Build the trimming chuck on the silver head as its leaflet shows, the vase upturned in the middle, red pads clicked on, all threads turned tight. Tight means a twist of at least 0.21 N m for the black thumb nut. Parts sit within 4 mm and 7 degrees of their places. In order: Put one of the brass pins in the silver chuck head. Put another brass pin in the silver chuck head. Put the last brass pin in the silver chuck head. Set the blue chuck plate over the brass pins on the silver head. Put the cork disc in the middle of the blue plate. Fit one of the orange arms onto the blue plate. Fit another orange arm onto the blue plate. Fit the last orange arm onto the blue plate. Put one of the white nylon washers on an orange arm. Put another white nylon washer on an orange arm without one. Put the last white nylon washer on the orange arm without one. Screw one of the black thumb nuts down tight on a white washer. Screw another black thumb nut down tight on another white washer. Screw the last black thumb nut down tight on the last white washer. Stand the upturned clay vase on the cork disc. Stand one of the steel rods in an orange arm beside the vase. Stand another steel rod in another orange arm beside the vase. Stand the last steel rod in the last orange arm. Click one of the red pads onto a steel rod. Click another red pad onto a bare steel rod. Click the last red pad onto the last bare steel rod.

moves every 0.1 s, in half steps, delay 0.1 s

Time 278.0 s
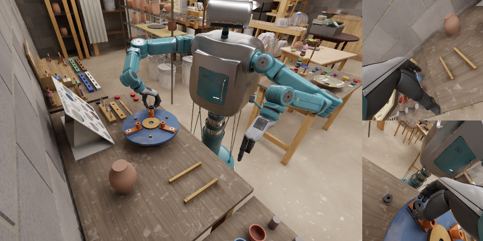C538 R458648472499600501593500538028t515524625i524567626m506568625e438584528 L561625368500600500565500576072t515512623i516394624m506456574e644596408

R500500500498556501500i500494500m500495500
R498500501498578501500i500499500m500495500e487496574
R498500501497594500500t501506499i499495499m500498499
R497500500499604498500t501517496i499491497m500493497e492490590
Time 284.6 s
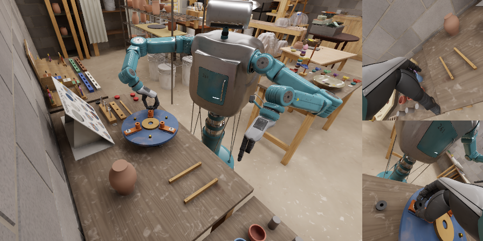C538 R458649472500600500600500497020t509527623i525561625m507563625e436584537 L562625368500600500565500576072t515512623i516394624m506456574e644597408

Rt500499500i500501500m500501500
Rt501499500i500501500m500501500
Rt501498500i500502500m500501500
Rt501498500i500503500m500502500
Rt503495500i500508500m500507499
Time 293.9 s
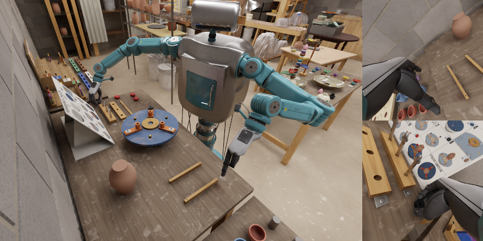C538 R358673520499600500460500408022t515528624i524565625m507565625e424590563 L544625352500600500565500576072t515512623i516394624m506456574e627596393

R500448500 L534518468
R500426500 L547526456
R502408499 L550532453498502501500
R506400495 L543532458
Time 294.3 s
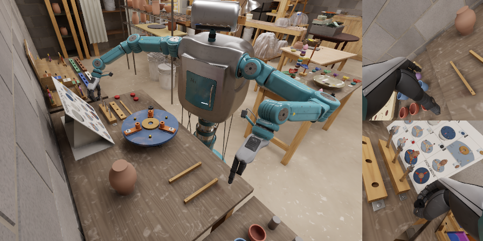C538 R358661520499600500460500408022t515528624i524564626m507565625e426585569 L552629344500600501565499576072t515512623i516394624m506456574e633588396

R516408482 L529526472
R528426468 L514520486
R546448449 L506510495
R562466433
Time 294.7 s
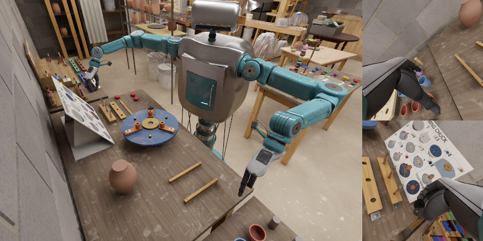C538 R362643515499600500460500408022t515528624i524564626m507565625e430582575 L558634339500600500565500576072t515512623i516394624m506456574e635583397

R570476424 L500500500
R574480419
R575482418
R575482418
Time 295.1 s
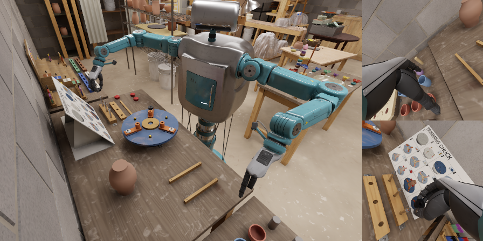C538 R377638499499600501460500408022t515528624i524564626m507565625e431581576 L558634339500600500565500576072t515512623i516394624m506456574e635583397

R574484419
R575484418
R575482418
R575482418499500498500e472494458
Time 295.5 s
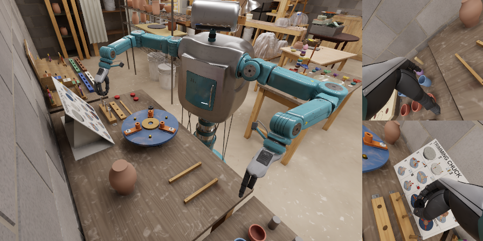C538 R393634482499600500460500408022t515528624i524564626m507565625e427581570 L558634339500600500565500576072t515512623i516394624m506456574e635583397

R575482421e472490448
R576482422
R582490426
R586494432499500498500
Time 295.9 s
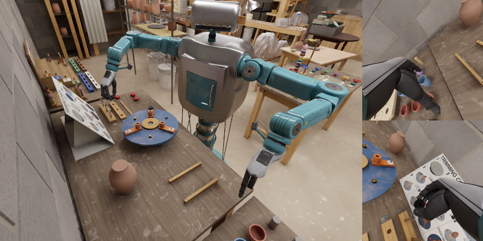C538 R409631465499600500460500408022t515528624i524564626m507565625e421580559 L558634339500600500565500576072t515512623i516394624m506456574e635583397

R592500443
R599504451
R599508455e484496428
R602508455
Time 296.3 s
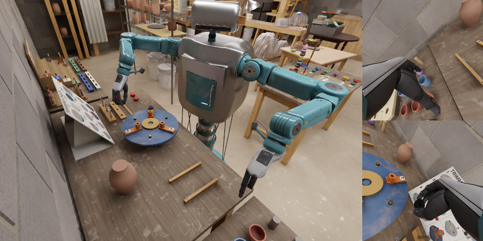C538 R429631453500600500460500408022t515528624i524564626m507565625e417580544 L558634339500600500565500576072t515512623i516394624m506456574e635583397

R603508457
R603510457
R602508458e506502391
R602510458e515502386
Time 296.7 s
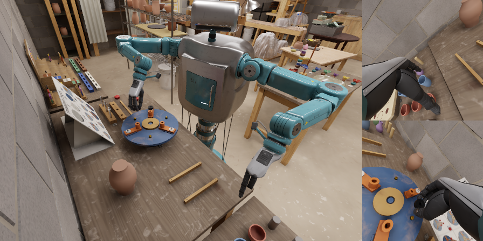C538 R450633444500600500460500408022t515528624i524564626m507565625e416580523 L558634339500600500565500576072t515512623i516394624m506456574e635583397

R603510457e526504381
R603510457
R600510459
R596510460
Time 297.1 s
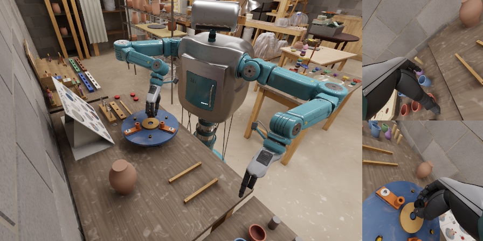C538 R472635435500600500460500408022t515528624i524564626m507565625e424582498 L558634339500600500565500576072t515512623i516394624m506456574e635583397

R581514467e551510416
R561516475
R534514486
R515510493
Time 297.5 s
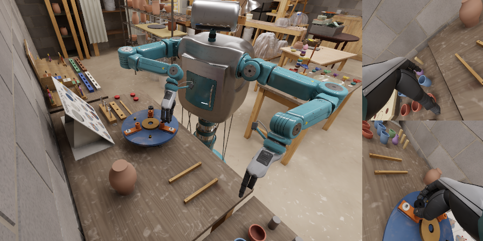C538 R488638429500600500460500408022t515528624i524564626m507565625e432584484 L558634339500600500565500576072t515512623i516394624m506456574e635583397

R505506496
R503506498
hold
hold
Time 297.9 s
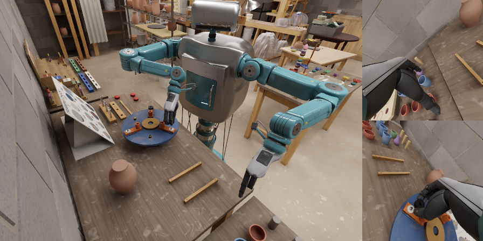C538 R489639428500600500460500408022t515528624i524564626m507565625e433585483 L558634339500600500565500576072t515512623i516394624m506456574e635583397

hold
R500500500
R501504502
R501506502
R500510500
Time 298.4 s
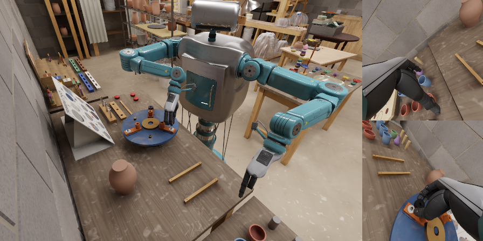C538 R489640428500600500460500408022t515528624i524564626m507565625e433586484 L558634339500600500565500576072t515512623i516394624m506456574e635583397

R502510499
R502512499
R501512502
R501512502
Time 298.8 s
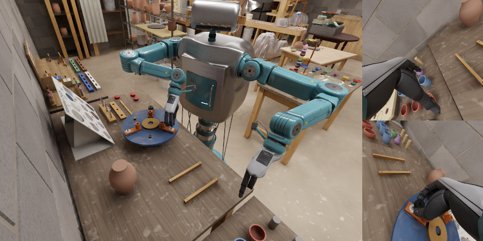C538 R489642428500600500460500408022t515528624i524564626m507565625e433587483 L558634339500600500565500576072t515512623i516394624m506456574e635583397

R500512500
R500512500t502513497
R500510500
R500510500
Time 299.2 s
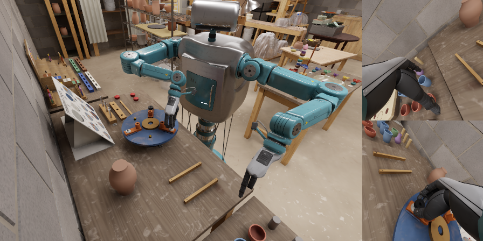C538 R489645428500600500460500408022t516528624i524564626m507565625e433589483 L558634339500600500565500576072t515512623i516394624m506456574e635583397

R500512500
R500512500500502500500
R500510500
R500508500
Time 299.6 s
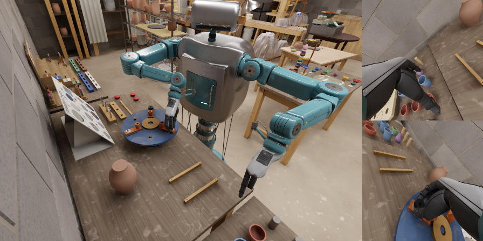C538 R489647428500600500459500409022t516527624i524564626m507564625e434590483 L558634339500600500565500576072t515512623i516394624m506456574e635583397

R500508500
R501496502
hold
hold
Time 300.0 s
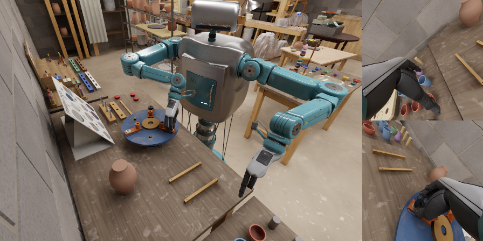C538 R489647428500600500459500409022t516527624i524564625m507565625e434591483 L558634339500600500565500576072t515512623i516394624m506456574e635583397

hold
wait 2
R502498499500512500500
R500498500502528499500
R500500500502550499500
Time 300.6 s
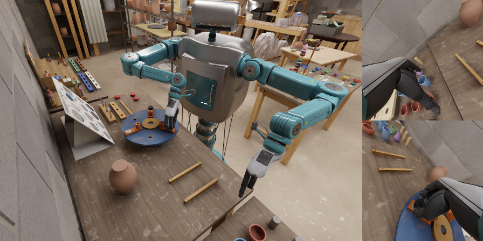C538 R489647428500600500454500411022t516527625i524564625m507565625e435592482 L558634339500600500565500576072t515512623i516394624m506456574e635583397

R500500500501568502500e547516456
R503500500501578502500e558490444
R503500500501584502500t500514496m500494498e558468444
R500500500501588502500e559482451
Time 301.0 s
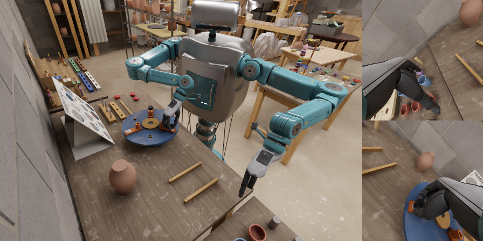C538 R489647428501600500417501444022t516527624i524564626m507565625e446591472 L558634339500600500565500576072t515512623i516394624m506456574e635583397

R500500500500586503500e552486462
R500500500498572501500e543480471
R500498500500554500500e532476480
R500500500500530500500
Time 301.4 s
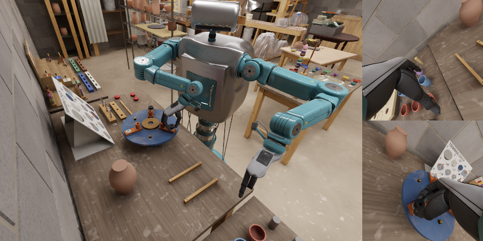C538 R489647428500600500400500497022t516528624i524564626m507565625e455587465 L558634339500600500565500576072t515512623i516394624m506456574e635583397

hold
hold
hold
R502500499500498500500t500510498i499494498m500495499
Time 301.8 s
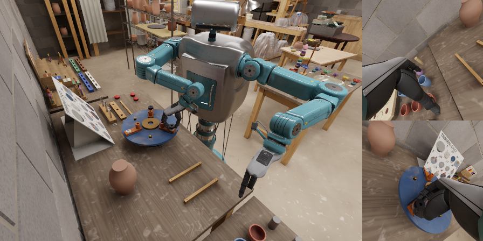C538 R489647428500600500400500506022t516528624i524564626m507565625e456587465 L558634339500600500565500576072t515512623i516394624m506456574e635583397

R500498500500494500500t500503499i500498499m500498499
R500494497500480500500t500499500i500501500m500501500
R499490496500464500500t500499500e483494508
R498492497500442500500t500499500i500502500m500502500e469506519
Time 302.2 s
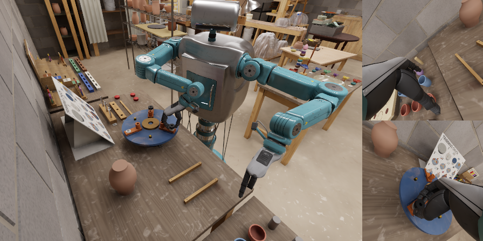C538 R490646428500600500400500496025t516526625i525565625m507566625e454586466 L558634339500600500565500576072t515512623i516394624m506456574e635583397

R499498498500422500500t500498500i500503500m500503500e451506531
R500500500500406500500t500495500i500507500m500505500
R500500500500398500500t500496500i499505500
R500498500500394500500t500498500
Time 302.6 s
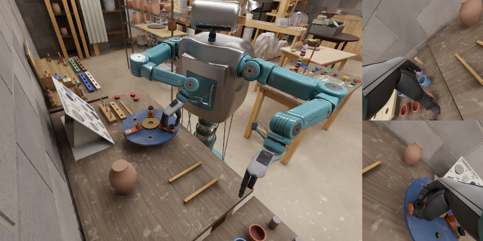C538 R489646427500600500420500441032t516523625i525570626m507570625e443584473 L558634339500600500565500576072t515512623i516394624m506456574e635583397

R500500503502394499500e428468570
R500500503500394497500
R500500500500394497500e444468572
R499500498500396497500
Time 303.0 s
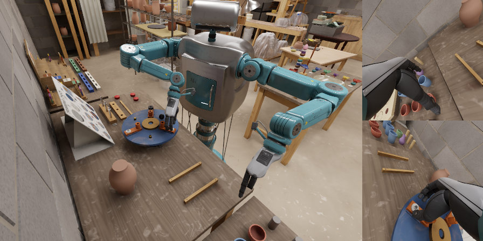C538 R490646428500600501484501401035t516521625i524572625m507572625e430578488 L558634339500600500565500576072t515512623i516394624m506456574e635583397

R497500500500400497500
R497500500500416497500e493452521
R499498498499432498500
R500498497499442498500
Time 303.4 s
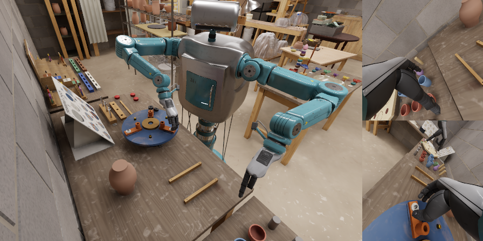C538 R489646428499600501549501413035t516522625i524572625m507572625e427568493 L558634339500600500565500576072t515512623i516394624m506456574e635583397

R499500496499444498500e499514498
R498500497500440500500e488568504
R498502501500434500500e490598503
R500500500502428499500
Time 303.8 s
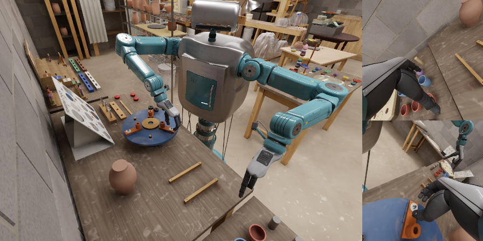C538 R489646427500600500581501441035t516522625i524572625m507572625e426578493 L558634339500600500565500576072t515512623i516394624m506456574e635583397

R500500500500416500500
R502500499500402500500
R500500500499394498500
R500500500499396498500
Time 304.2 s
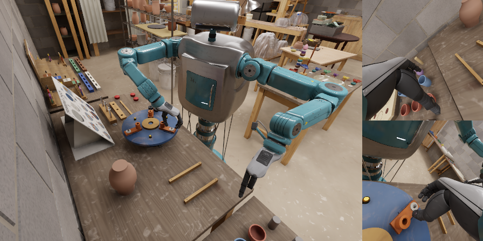C538 R489646427500600501600500501035t516522625i524572625m507572625e434589483 L558634339500600500565500576072t515512623i516394624m506456574e635583397

R502500499498412501500e559502439
R502500499500434503500
R500500500500462503500
hold
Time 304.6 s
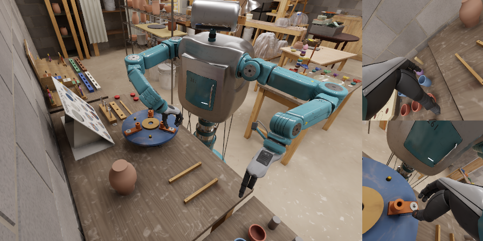C538 R490645427501600500583499555035t516522625i524572625m507572625e443589474 L558634339500600500565500576072t515512623i516394624m506456574e635583397

hold
hold
R499508498501502502500t499504500i500497500m500497500
R499514498500506503500t499506500i500495500m500495500
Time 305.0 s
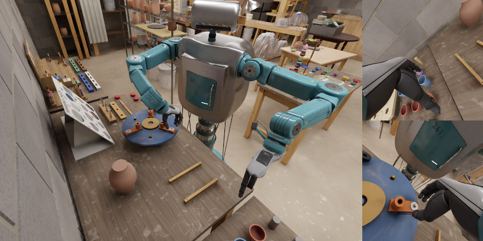C538 R489646427500600500582500557035t516522625i524572625m507571625e444590473 L558634339500600500565500576072t515512623i516394624m506456574e635583397

R500512500500518503500t500506500i500495500m500495500
R498504501500532500500t500505500i500495500m500495500
R498500501500556500500t500505500i500495500m500495500e458496538
R500500500498578501500t500504500i500495500m500495500
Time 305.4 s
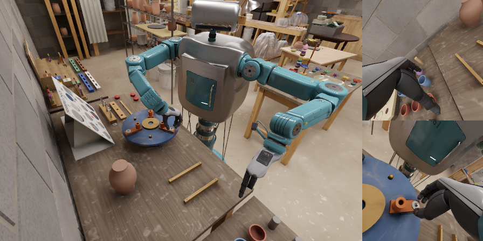C538 R489648427499600500591500542022t515529625i524565626m507565625e439590478 L558634339500600500565500576072t515512623i516394624m506456574e635583397

R500500500498594501500t500504500i500494500m500495500e441486567
R500500500499602498500t500505500i500494500m500495500
R500498500498596497500t500505500i500494500m500495500e456466557
R500498500499586498500t500505500i500494500m500494500e471442538
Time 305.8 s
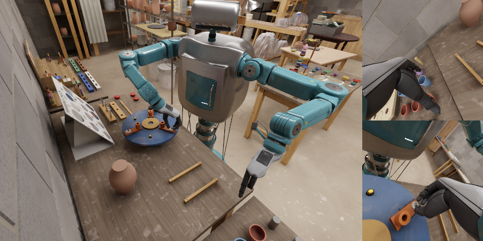C538 R489648427499600501597502475010t515534625i524558626m507559626e428586491 L558634339500600500565500576072t515512623i516394624m506456574e635583397

R500500500499580498500t500505500i500494500m500494500
R501500502499572498500t500505500i500494500m500494500
R502500503499568498500t500505500e493494513
R501500502500568500500t500503499i499498499m500499499e490542516
